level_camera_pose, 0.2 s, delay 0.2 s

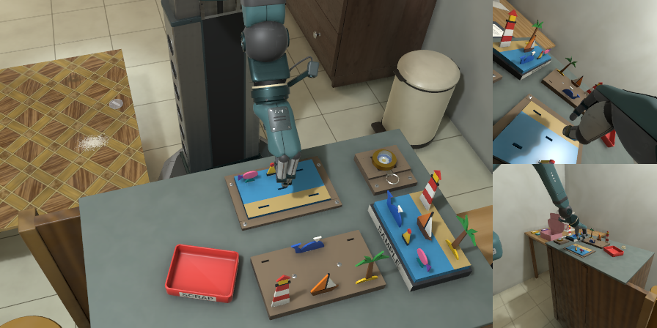R 68 709 570, 1 100 -7, 16 -8 -98, 6, tips 15 32 124, 15 62 126, 7 44 74. Base. Camera 1717, 0 77 64, 100 0 0
R517677393501600493516492402006t500500500i500500500m500500500 B500500500

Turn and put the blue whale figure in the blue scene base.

R525677371506600495513494401006
